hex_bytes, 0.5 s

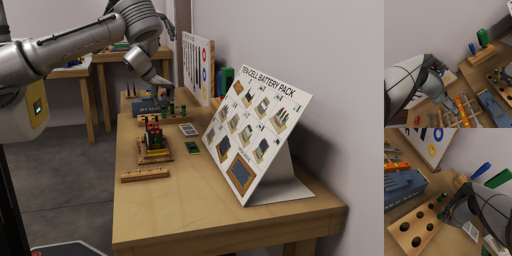R -126 376 1211, 0 100 0, 85 0 52, 4, tips 16 34 134, 18 63 135, 7 47 77, -11 43 68. L -151 123 1405, 0 100 0, -98 0 -21, 104, tips 9 10 133, 25 -112 135, 6 -113 135, -11 -113 131. Base. Camera 448, -1 36 93, 100 2 0

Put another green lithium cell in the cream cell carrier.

6D87535728007FF863FFF80080E7F78047F47FD8018037CF80080D7CE7FA7FF802800800800000800800800800800800800800800800800800800800800
